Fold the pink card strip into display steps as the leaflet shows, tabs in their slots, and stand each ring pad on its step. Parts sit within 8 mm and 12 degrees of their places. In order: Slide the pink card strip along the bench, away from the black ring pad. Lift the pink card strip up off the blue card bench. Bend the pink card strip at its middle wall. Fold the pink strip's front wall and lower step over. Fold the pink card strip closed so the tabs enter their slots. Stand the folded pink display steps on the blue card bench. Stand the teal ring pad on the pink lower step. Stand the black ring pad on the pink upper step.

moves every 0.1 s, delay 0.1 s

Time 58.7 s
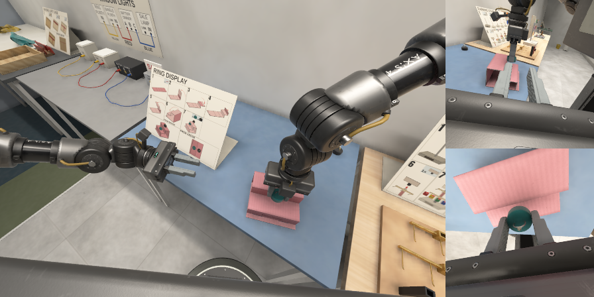C550 R545626305500600500596500473038e591518317 L486602317597501474474505403026e369565307

R500528499
R501521500
R501513500e497511504
R500508499e498505503
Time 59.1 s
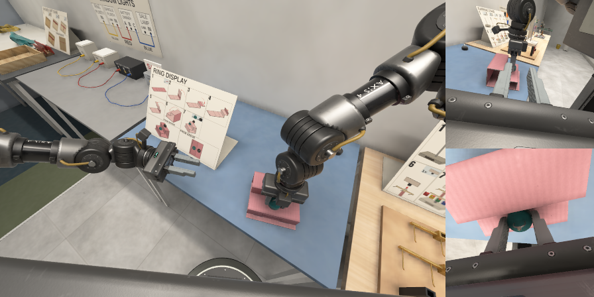C550 R545636305500600500597500474038e590527320 L486602317597501474474505403026e369565307

Re498501501
hold
hold
hold
R500500500500500500519
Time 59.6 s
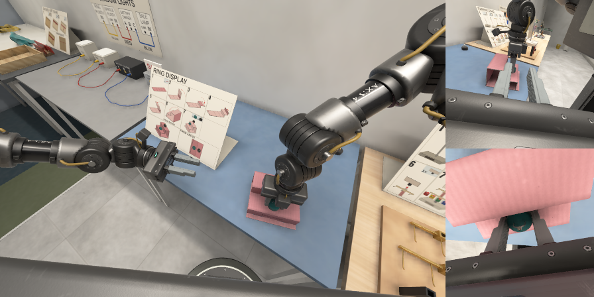C550 R545636305500600500597500474038e589527321 L486602317597501474474505403026e369565307

hold
hold
hold
hold
hold
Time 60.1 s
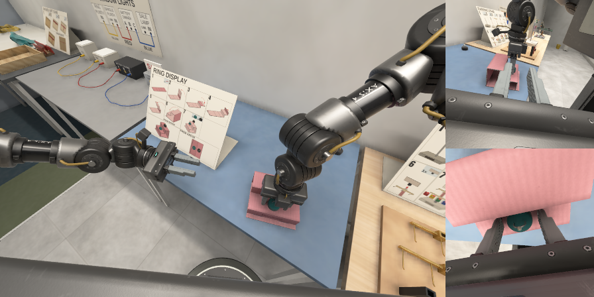C550 R545636305500600500597500474057e589527321 L486602317597501474474505403026e369565307

R501499500
R501493500
R501486500500500500503
R501475501500501500500
R504468503500502500500
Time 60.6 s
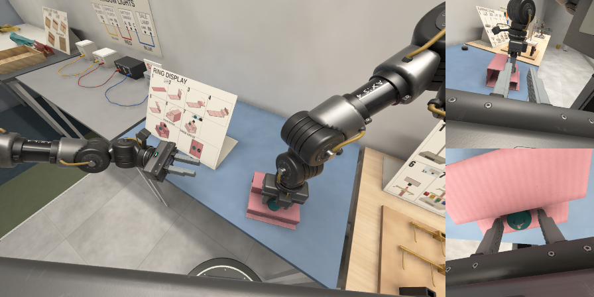C550 R545633305500600500597500474058e591523318 L486602317597501474474505403026e369565306

R514469511500507500500
R525476519500513500500
R538487529500519500500e544491479
R547496536500523500500e551506480
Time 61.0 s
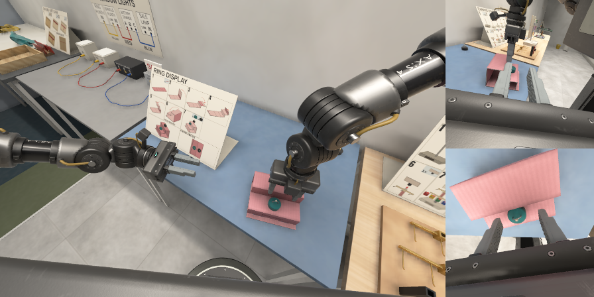C550 R552622310500600500593500462060e603515311 L486602317597501474474505403026e369565307

R552500540500526500500e553517480
R553501540500526500500e547521481
R553501541500527500500e542522482
R552501540500526500500e533519484
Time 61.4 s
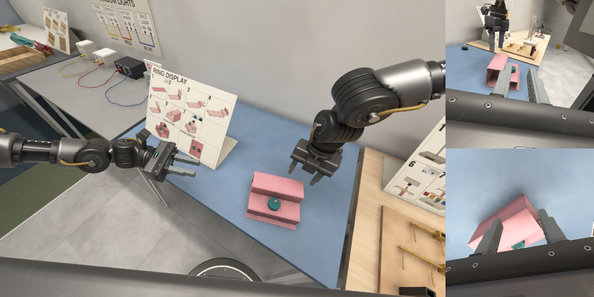C550 R572622325499600500575500433060e622522303 L486602317597501474474505403026e369565306

R552501539500526499500
R552501540501526499500
R551500541501527499500
R551501540500526499500
